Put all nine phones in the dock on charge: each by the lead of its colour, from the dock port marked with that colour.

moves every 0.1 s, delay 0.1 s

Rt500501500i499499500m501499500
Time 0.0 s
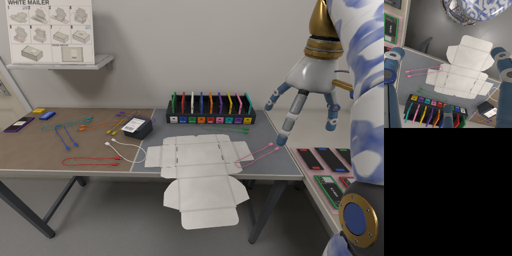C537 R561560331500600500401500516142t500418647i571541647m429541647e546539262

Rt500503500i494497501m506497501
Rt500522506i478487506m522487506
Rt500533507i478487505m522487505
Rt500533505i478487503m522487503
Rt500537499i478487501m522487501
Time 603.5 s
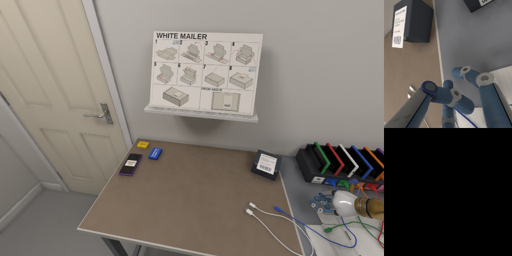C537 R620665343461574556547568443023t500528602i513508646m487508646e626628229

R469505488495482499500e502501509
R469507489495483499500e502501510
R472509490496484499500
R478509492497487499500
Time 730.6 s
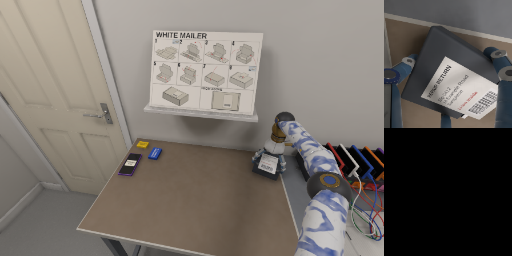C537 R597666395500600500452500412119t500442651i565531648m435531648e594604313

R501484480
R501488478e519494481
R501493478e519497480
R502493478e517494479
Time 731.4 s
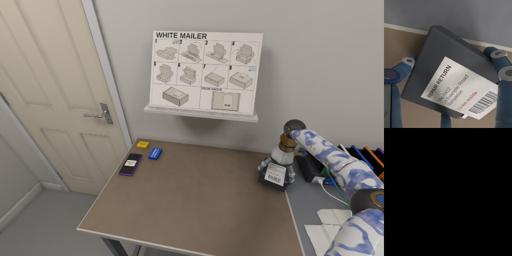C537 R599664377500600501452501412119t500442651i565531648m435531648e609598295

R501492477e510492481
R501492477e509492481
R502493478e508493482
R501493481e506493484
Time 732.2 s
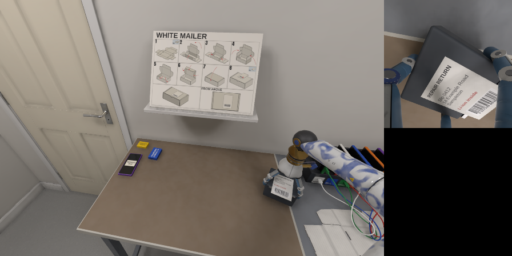C537 R601665361500600500452500412119t500442651i565531648m435531648e616594282

R500498495e501499498
R500499498
R500499499
R499498499
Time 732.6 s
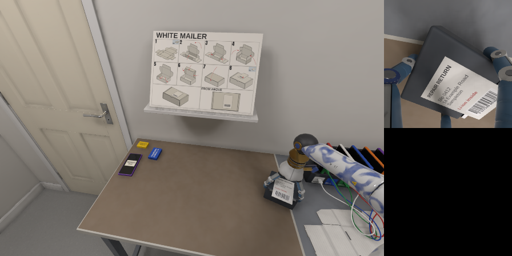C537 R601668361500600500452500412119t500442651i565531648m435531648e617595281

R499497499
R499496499
hold
Ri450477499m548478499
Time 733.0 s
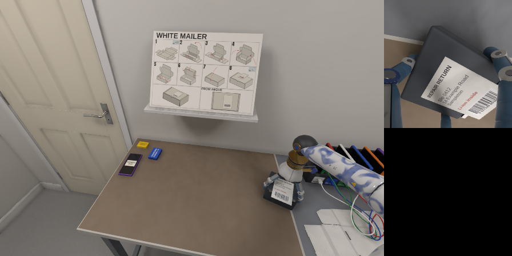C537 R601668361500600501452501412119t500442650i565531648m435531648e617595281

hold
Ri453477500m545478500
R501502500t500512500i477489504m522490504
Rt500499500i500500501m500500501
Ri500500501m500501501
Rt500499500i500501501m500501501
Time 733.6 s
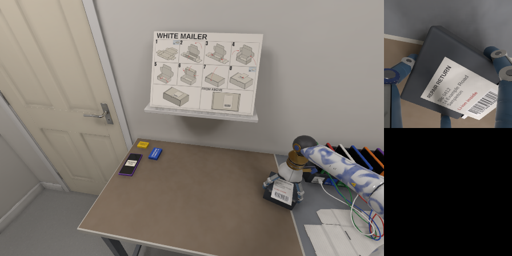C537 R601669361500600501452501412126t500440650i569533647m431533647e617596281

Rt500498500i499500501m501500501
Rt500497500i500500501m501500501
Rt500485499i505506497m496506498
R500501500t500481497i509510494m492509495
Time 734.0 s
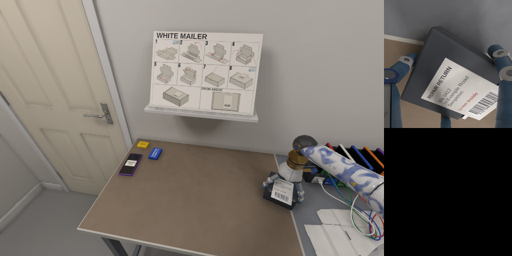C537 R601669361500600500452500412135t500435651i572535647m427536646e617596282

Rt500482495i510511493m492510494
Rt500489495i504507496m495508495
Rt500494497i499501500m500503499
Ri496498503m504499502
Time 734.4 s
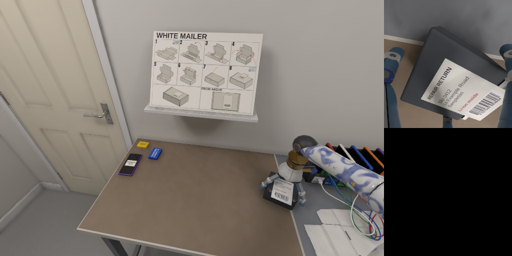C537 R601669361500600500452500412142t500416645i579545641m421546641e617596282

Ri495497503m505497503
Rm504497503
hold
hold
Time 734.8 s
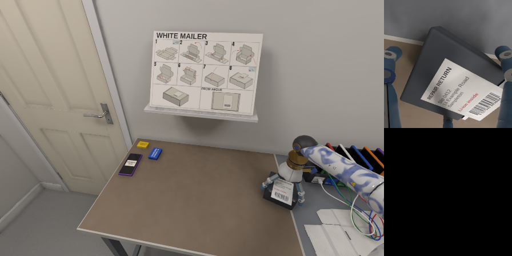C537 R601669361500600500452500412142t500415645i574542644m426543645e617596282

R500499500
R500496500
R500491500
R500484500
R500477500
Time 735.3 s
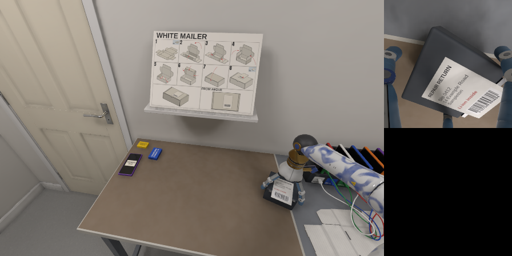C537 R601666361500600500452500412142t500415645i574542644m426542645e616594281

R500470500
R500465499
R502460498500500499500
R505458495501499498500
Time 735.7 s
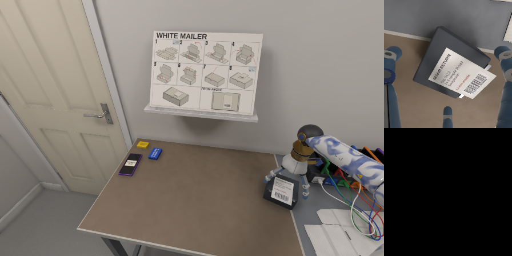C537 R601653361500600500452500412142t500415645i574542644m426542645e614587280

R512458489502498496500e496481484
R519458483503497493500e497480477
R524459479504496490500e496478471
R526460478504495489500e496479468
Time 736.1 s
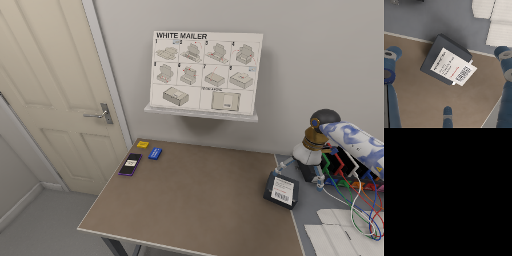C537 R607634355508600505455508411142t500415645i574542644m426542645e612577270

R528462479504495490500
R530466482505495490500
R534476490505495489500
R538485498504496489500
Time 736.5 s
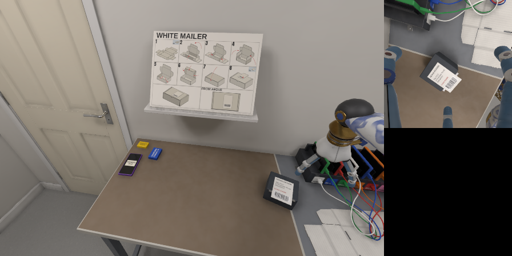C537 R620619348522596514464521409142t500415645i574542644m426542645e611571258

R542491505504496489500
R543495507505496489500
R542496508506495489500e506508495
R543496508506495489500e507510496
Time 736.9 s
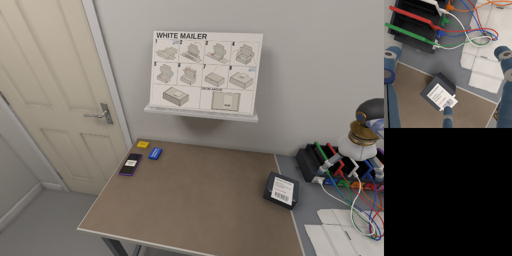C537 R639615350536591522474532409142t500415645i574542644m426542645e612573256

R544497508505496489500e507510497
R544497508505496489500
R543497509506495488500
R543497508506495488500
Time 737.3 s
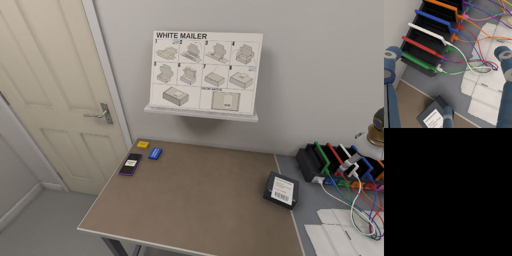C537 R657613353547582531486541410142t500415645i574542644m426542645e615577255

R544497508506496489500
R544497509505496489500
R543497509505495489500
R539497508505495490500e508516500
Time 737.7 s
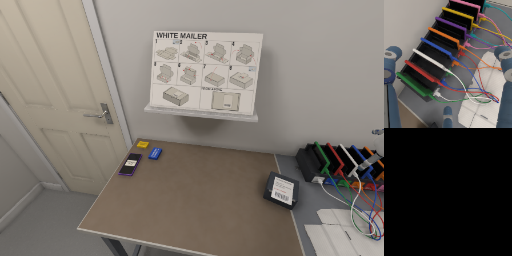C537 R676611357557572540499549413142t500415645i574542644m426542645e617581256

R530498505505497492500e507513500
R519500504503498494500e504508500
R509500503e502505501
hold
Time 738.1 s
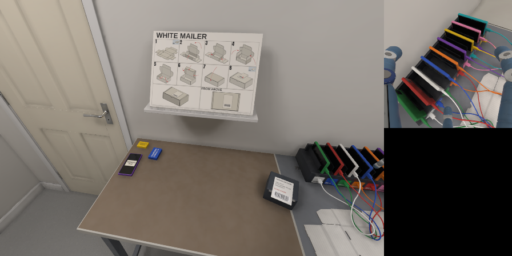C537 R688611359562563546509553416142t500415645i574542644m426542645e620585256

hold
hold
hold
hold
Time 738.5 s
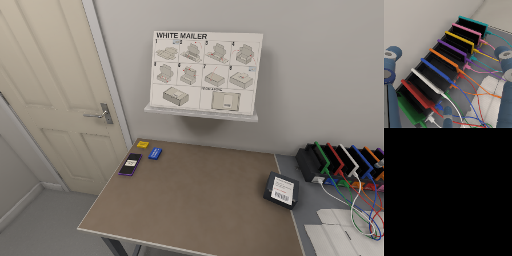C537 R688611360562563546509553416142t500415645i574542644m426542645e620586256

hold
hold
hold
hold
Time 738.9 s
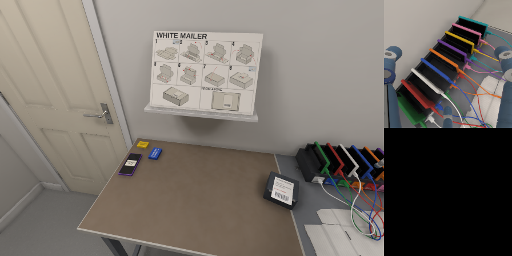C537 R688611360562563546509553416142t500415645i574542644m426542645e620586256

hold
hold
hold
hold
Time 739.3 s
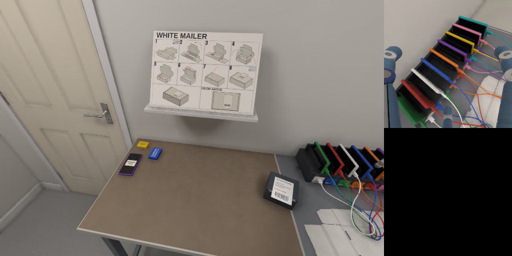C537 R688611360562563546509553416142t500415645i574542644m426542645e620586256

done
